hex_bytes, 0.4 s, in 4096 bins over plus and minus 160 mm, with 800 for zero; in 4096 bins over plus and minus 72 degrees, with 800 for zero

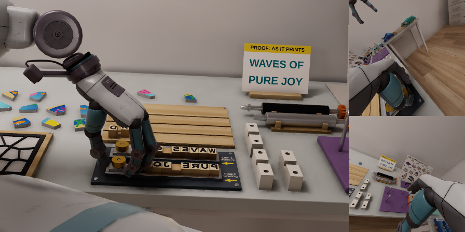R 384 186 647, 0 100 0, 37 0 93, 119, tips 21 -14 152, 30 130 154, 6 130 155. L -83 461 728, -1 100 -1, -97 -1 23, 37, tips 22 -32 153, 34 -84 154, 15 -94 156. Camera 502, 2 45 90, 100 -5 0

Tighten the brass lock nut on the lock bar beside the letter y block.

7F27FE8008008007FF0008008008008008008008008008007F47FE8047FE7FA51AD468008008008008008007DC8647DE
